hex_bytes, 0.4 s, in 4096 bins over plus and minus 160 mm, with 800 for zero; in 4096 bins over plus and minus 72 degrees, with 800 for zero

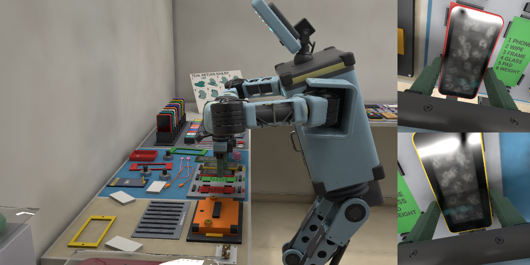R 104 598 1644, 0 100 -1, 12 1 99, 74. L 72 549 1429, -1 100 0, 12 0 99, 63. Base. Camera 1486, -1 27 96, 100 2 0

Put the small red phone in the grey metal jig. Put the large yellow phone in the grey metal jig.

7FE7FF8618008008006A4800800800800800800842800800800
